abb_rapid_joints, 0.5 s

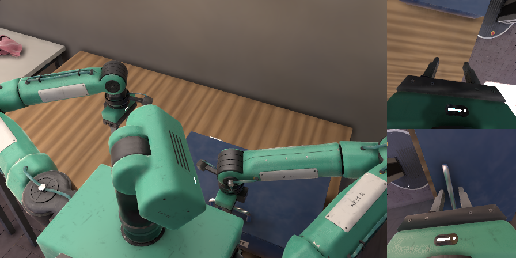R joints 106 27 -106 137 -95 77 19, 372 -67 137, 15 0 -99, 99 0 15, 36. L joints 102 70 -86 130 103 -98 -29, 420 309 234, 0 -1 -100, -100 0 0, 62. Torso joints 593. Base. Camera -239 -232 1041, 66 30 -69, 42 -91 1
T_ROB_R: MoveAbsJ [105.9,27.1,-105.9,136.6,-95.0,76.6,19.0], vmax, fine, tool0;
T_ROB_R: g_MoveTo 35.7;
T_ROB_L: MoveAbsJ [102.0,70.1,-86.3,130.1,102.7,-98.3,-28.9], vmax, fine, tool0;
T_ROB_L: g_MoveTo 61.7;
Set_torso [593.0];
Set_base [0.0,0.0,0.0];

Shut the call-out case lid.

T_ROB_R: MoveAbsJ [112.8,29.6,-98.0,134.2,-78.9,80.2,12.4], vmax, fine, tool0;
T_ROB_R: g_MoveTo 50.7;
T_ROB_L: MoveAbsJ [102.0,70.1,-86.3,130.0,102.7,-98.2,-28.9], vmax, fine, tool0;
